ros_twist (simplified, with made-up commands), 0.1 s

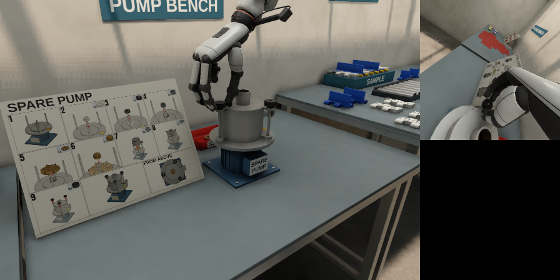R 660 168 225, 0 0 -100, 38 93 0, 31, tips 21 40 176, 34 92 178, 9 92 177, -14 57 94, -30 55 85. Base. Camera 215 708 426, 61 -68 -41, -75 -66 -1

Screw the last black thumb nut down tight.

twist: {linear: {x: 0.000, y: 0.000, z: 0.000}, angular: {x: 0.00, y: 0.00, z: 0.00}}
gripper: {position: 0.021}
thumb: {thumb_x: 0.000, thumb_y: -0.054, thumb_z: 0.001}
index: {index_x: 0.001, index_y: 0.047, index_z: 0.001}
middle: {middle_x: 0.000, middle_y: 0.031, middle_z: -0.005}
ring: {ring_x: 0.000, ring_y: 0.000, ring_z: 0.000}
little: {little_x: 0.000, little_y: 0.000, little_z: 0.000}
cmd_vel: {linear: {x: 0.000, y: 0.000}, angular: {z: 0.00}}
